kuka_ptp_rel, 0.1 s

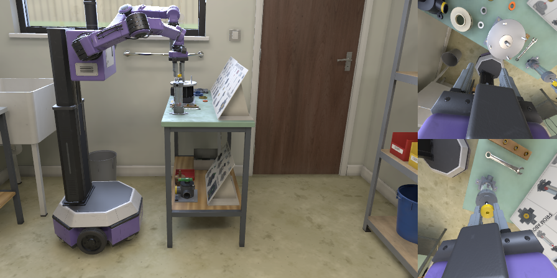R joints 114 23 71 92 -38 -97 -27, 501 -48 1001, 0 -1 -100, 87 50 0, 28. L joints 158 48 34 101 95 105 -164, 469 300 1117, 0 0 -100, 31 -95 0, 60. Torso joints 730. Base. Camera 511 -1913 1248, 8 95 -32, 100 -8 2

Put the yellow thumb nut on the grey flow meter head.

R: PTP_REL {A1 -1.71, A2 0.37, A3 2.11, A4 0.23, A5 -1.13, A6 -1.70, A7 -8.51}
R: GRIP(0.0)
L: PTP_REL {A1 0.08, A2 0.06, A3 -0.03, A4 0.06, A5 -0.03, A6 0.03, A7 -0.01}
